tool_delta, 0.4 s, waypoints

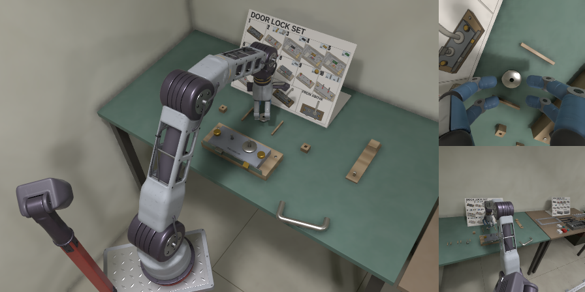R 50 1106 1058, 0 100 -1, -12 -1 -99, 44, tips 19 -30 131, 18 30 130, -18 30 130, -18 -29 130. Base. Camera 1143, -8 77 63, 100 10 0

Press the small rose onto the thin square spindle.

R501500535500500500501t499499499i500500500m500500500r500499500 B500500500
